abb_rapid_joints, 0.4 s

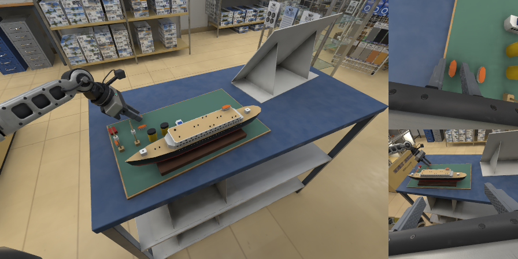R joints -2 58 51 122 -62 88 -29, 339 -323 331, 55 74 -40, 82 -57 8, 110. L joints 43 59 -45 82 -90 60 -40, 534 327 28, 38 -43 -82, -75 -66 0, 28. Torso joints 392. Base. Head 13 46. Camera 118 18 446, 68 16 -72, 22 -97 0
T_ROB_R: MoveAbsJ [-1.8,57.6,51.3,121.5,-62.3,87.7,-28.7], vmax, fine, tool0;
T_ROB_R: g_MoveTo 110.0;
T_ROB_L: MoveAbsJ [42.6,59.2,-45.4,82.5,-90.3,60.4,-39.9], vmax, fine, tool0;
T_ROB_L: g_MoveTo 27.7;
Set_torso [392.0];
Set_base [0.0,0.0,0.0];
Set_head [13.0,46.1];

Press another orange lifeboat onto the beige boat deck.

T_ROB_L: MoveAbsJ [42.5,59.1,-45.4,82.4,-90.3,60.3,-40.0], vmax, fine, tool0;
T_ROB_L: g_MoveTo 0.0;
